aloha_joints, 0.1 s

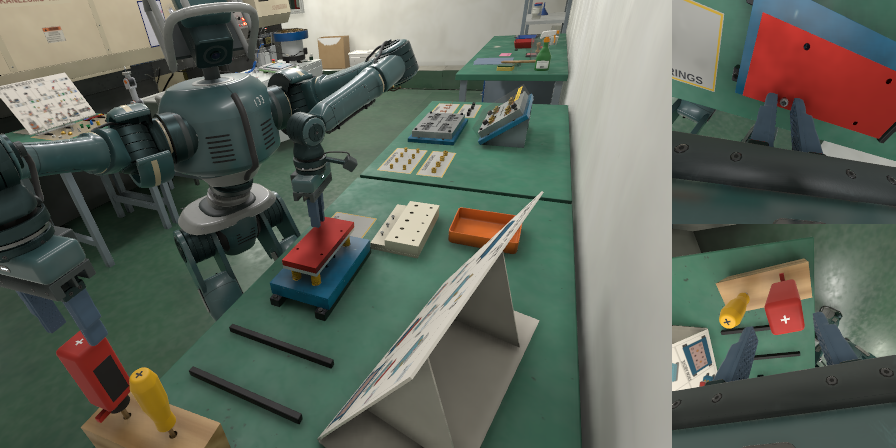R joints 121 59 -110 72 -77 102 -107, 494 -444 252, 0 1 -100, -88 -48 0, 62. L joints 111 21 -106 116 -75 74 120, 346 32 126, 0 0 -100, 50 -87 0, 16. Torso joints 352. Base. Camera 963 -400 565, -67 53 -52, 65 75 -9
[1.945, 0.366, -1.853, 2.030, -1.316, 1.296, 2.102, 0.15, 2.119, 1.033, -1.914, 1.259, -1.343, 1.779, -1.868, 0.56, 0.352, 0.000, 0.000, 0.000]

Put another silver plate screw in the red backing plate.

[1.971, 0.416, -1.833, 2.048, -1.285, 1.326, 2.073, 0.15, 2.119, 1.032, -1.914, 1.259, -1.343, 1.779, -1.867, 0.56, 0.352, 0.000, 0.000, 0.000]
